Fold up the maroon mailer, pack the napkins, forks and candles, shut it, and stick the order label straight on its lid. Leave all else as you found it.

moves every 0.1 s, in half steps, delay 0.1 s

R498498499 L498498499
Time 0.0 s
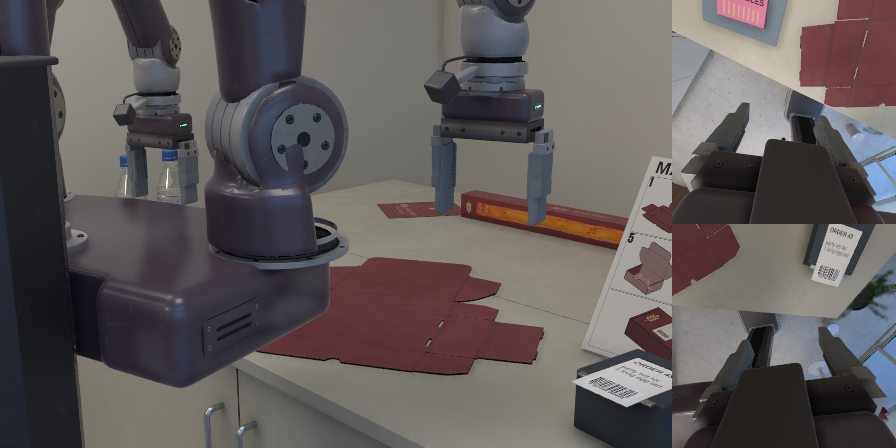C515 R541557471500600500584500445094e496452448 L433574579500600500584500445094e419466535

B500505494
B501517481
B502533463
R489496504 B503546448
B504553439
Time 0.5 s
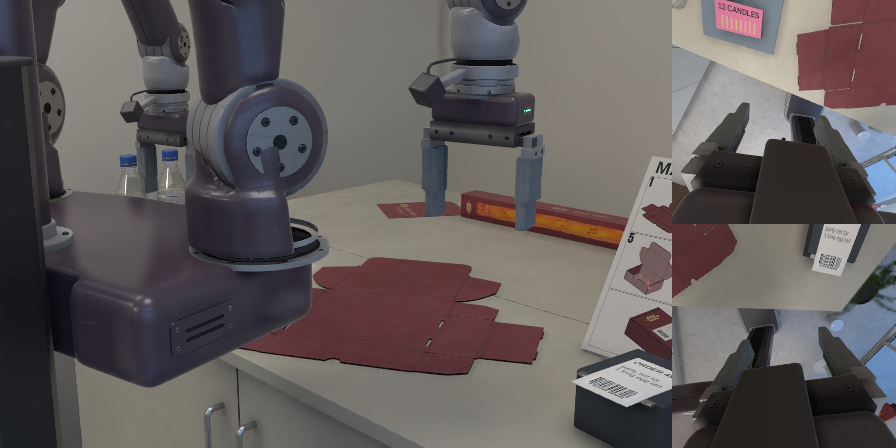C515 R533558468499600500578500437094e485452449 L436574586500600501578501437094e417466544

B504554438
B504550444
B503539456
B501522474
hold
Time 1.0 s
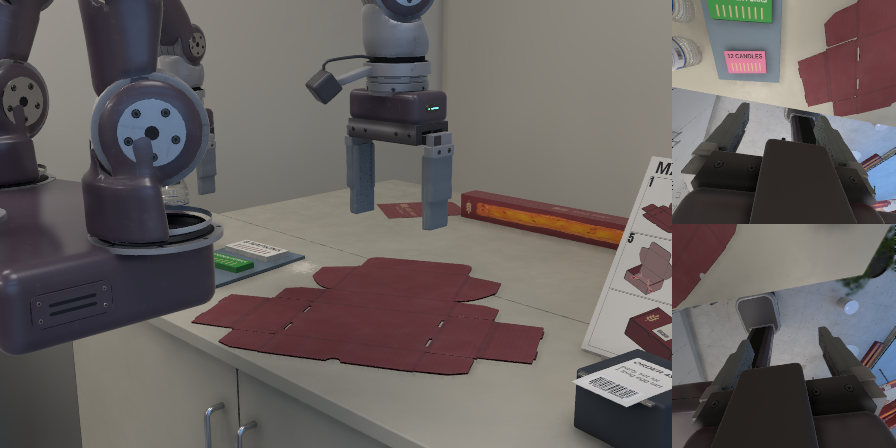C515 R515557468500600499566499424094e467452455 L440575601500600500566500425094e416466560

hold
hold
hold
hold
hold
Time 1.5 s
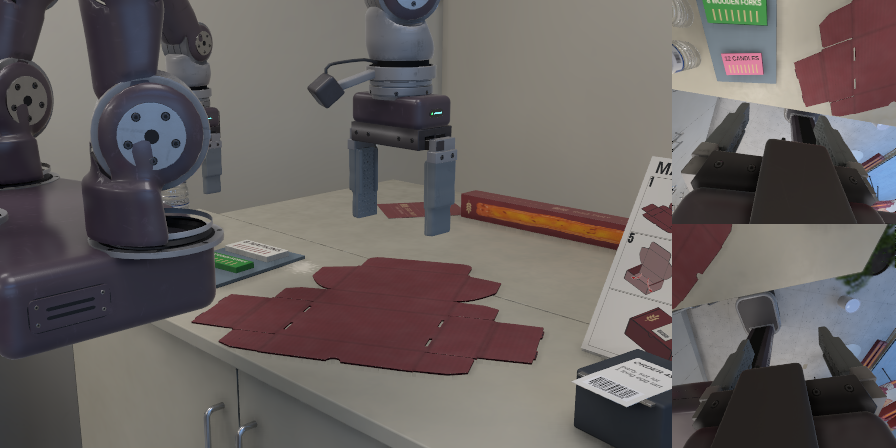C515 R516557466500600500565500424094e466452455 L442574599500600500566500424094e416466560

hold
hold
hold
R487526538501466498486 L548522489501524492500
R472552579499432497500 L595546485502548484500
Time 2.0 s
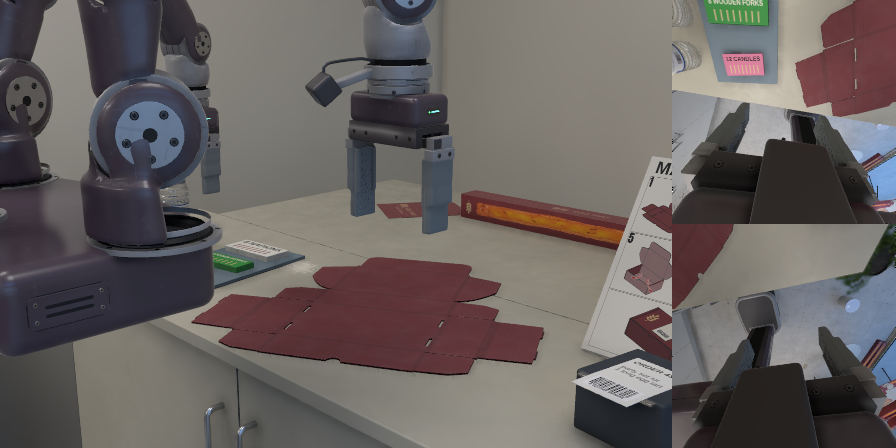C515 R515559469500600500572500430087e467452456 L445576598502600500561499421094e417467561

R465566600497416497500 L616560485503558482500
R467566601499416497500 L619560484504560480500
R465564600501416498500 L619556480505560478500
R464564598501416498500 L618554477505560478500
R462564597502414496500 L616554476505558478500
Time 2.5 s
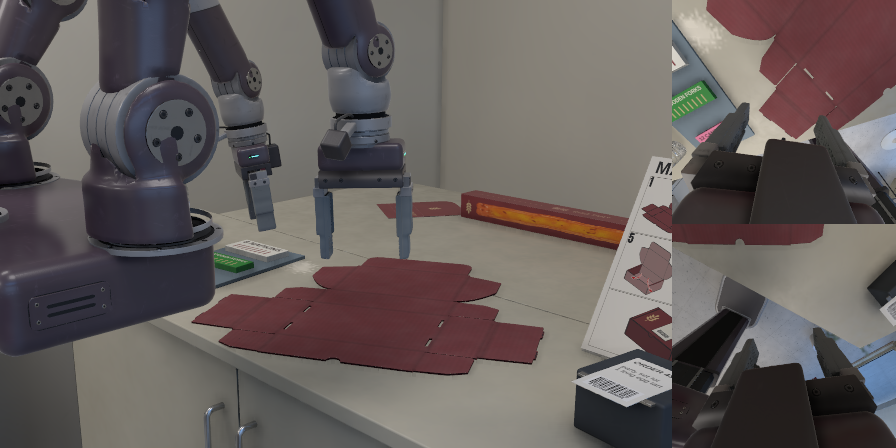C515 R507577496504600498600496499080e478459473 L476592594518598498511496401094e434481565

R462564597503414497500 L615556478503558477500
R463564600503416499500 L608562479503556477500
R463566601501416498500 L592570482504550480500
R463566601501416498500 L557578489503530486500
R462566597501416498500 L525580493501512492500
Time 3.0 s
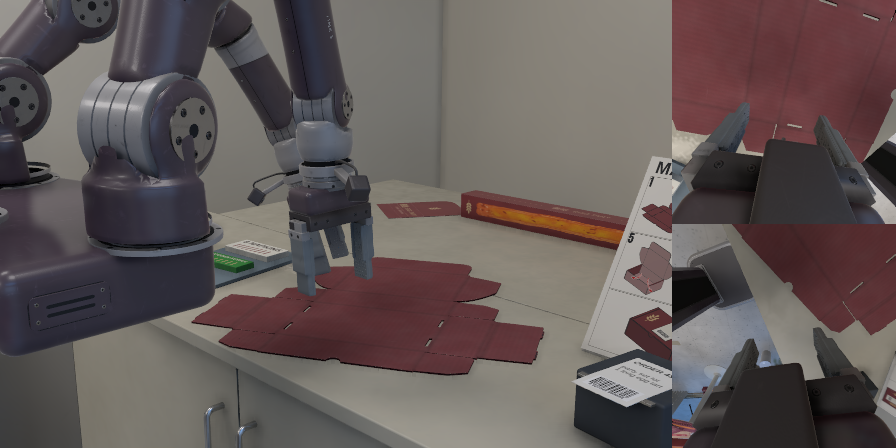C515 R499595522506600500572495569080e479473497 L501610589529595489467500406094e448503568

R466568588501422498500 L506564496
R470574574503434499500 L499544497
R478580547503460499500 L498530499
R488580523 L499524497
R495566507 L501514498
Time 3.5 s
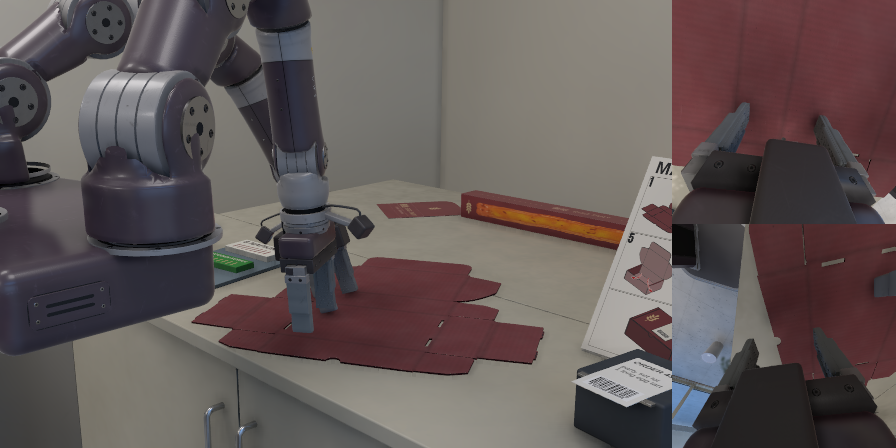C515 R493615539507600502534496594080e478492514 L502621589531594489466500406093e449512569

R499550502
R502536501 L499512497
R503526499
R501514498
hold
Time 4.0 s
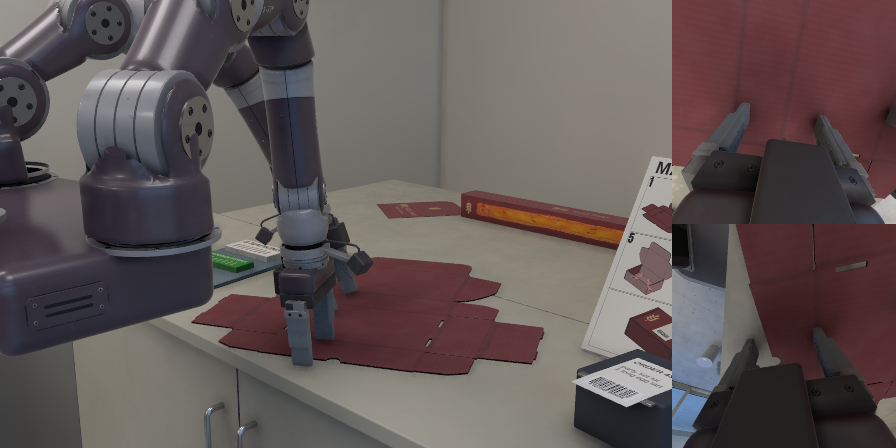C515 R492623539507600503534495594080e480499517 L502621589531594489466500406093e450513569

hold
R504504510 L500518496
R511504522 L502522496
R513502531 L500526494
R514502534 L498530488
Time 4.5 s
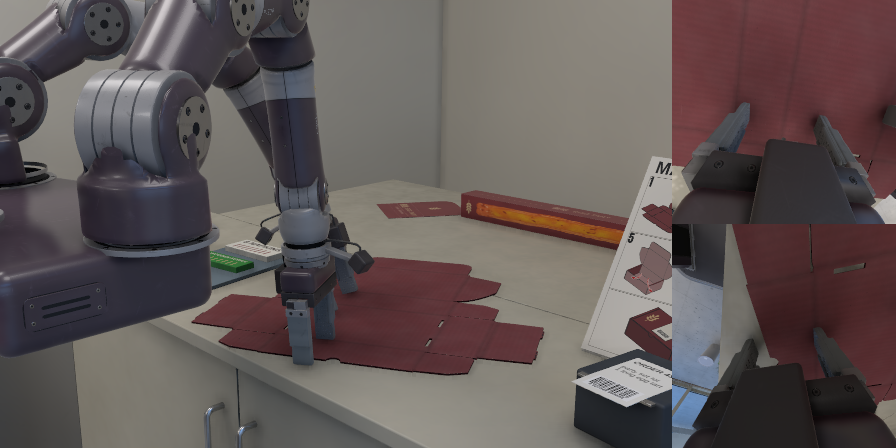C515 R493623541506600502533496594081e480500519 L502621589531594489466500406093e450513569

R514502529 L495530485
R513500525 L495530481
R512496522
R512488522
R511480522 L496532483
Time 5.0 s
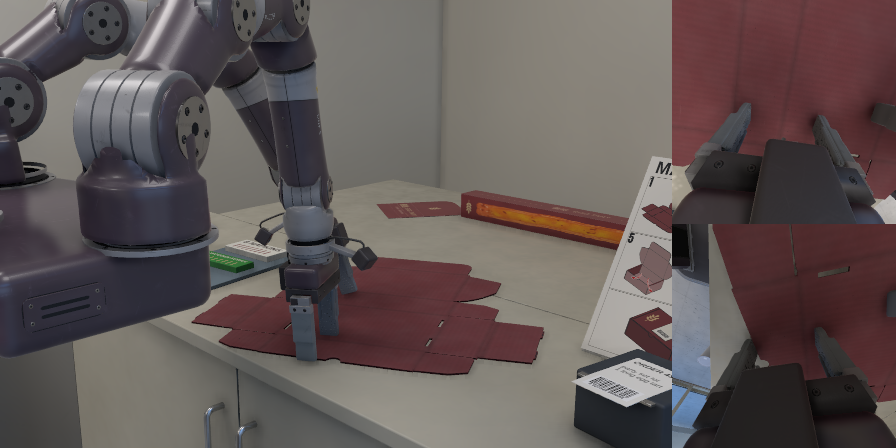C515 R494623543506600501534497594084e480501519 L502621589531594489466501406090e450513569

R511474522
R510468523 L496532483499500502500
R510470523507500499506
R507488514 L497530486
R502506501 L498530488
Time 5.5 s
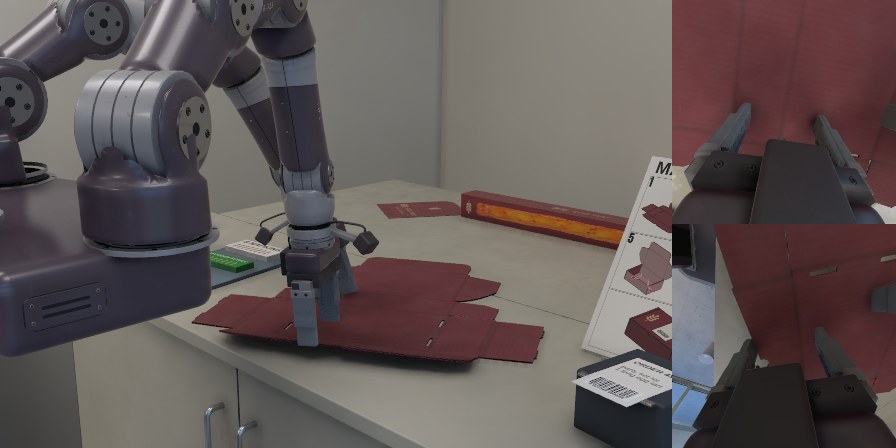C515 R494618544506600501533497594084e480497518 L502621589531595489466501406090e450513569

R499514487
R498514478
R502516479
R510518491
R516512504
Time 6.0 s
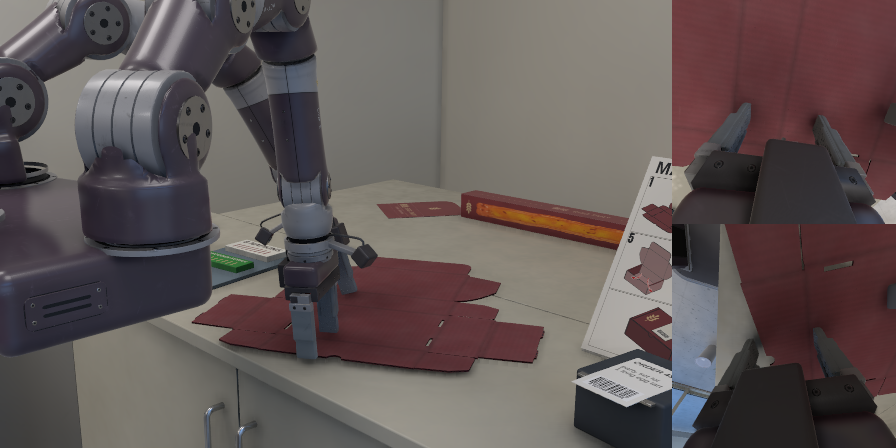C515 R495622540507600504534494594081e481499517 L502621589531595489466500406090e450513569

R515504515
R512498518
R510494517500500500490
R509484515
R508470512504500500474
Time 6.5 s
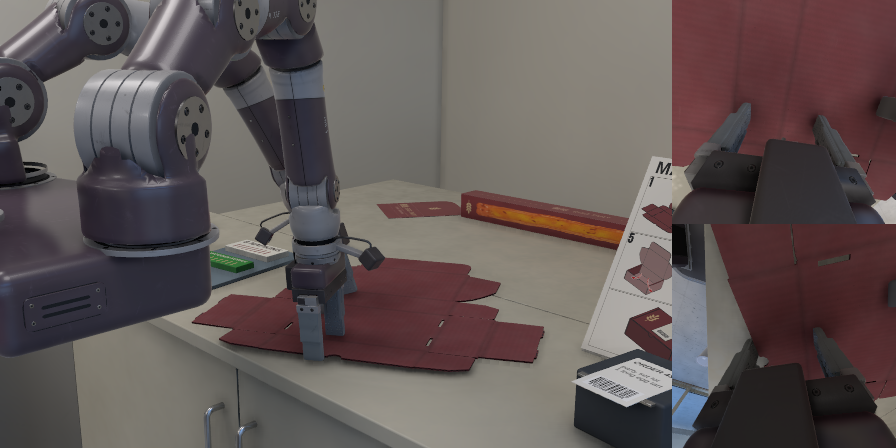C515 R496622542506600501534497594075e482500518 L502621589531595490466501406091e450513569

R508456516508500508500 L497528490
R510446528513500516481 L499526491
R513450531514500523500 L499524493
R516458541516500528486 L500522496
R518470546516502530500
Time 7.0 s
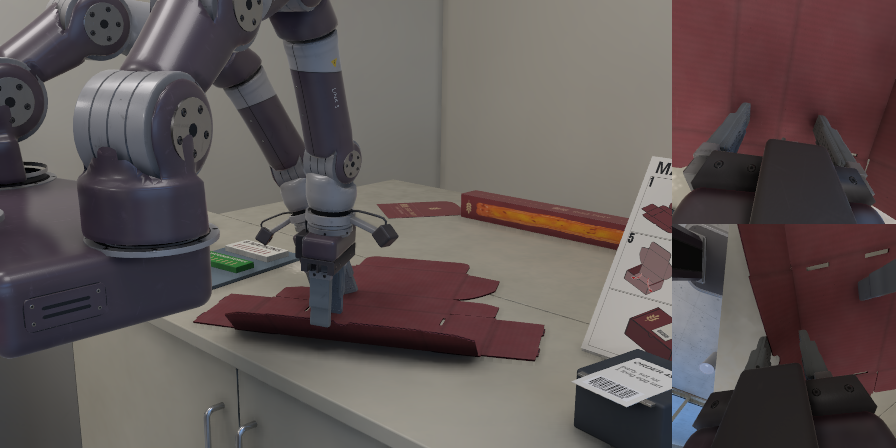C515 R498611545490599508534496594031e487492512 L502621589531595489466500406092e450513569

R519480553515502532497
R518490555514500529500
R519500553513500527500
R519512549508500516500
R517522544
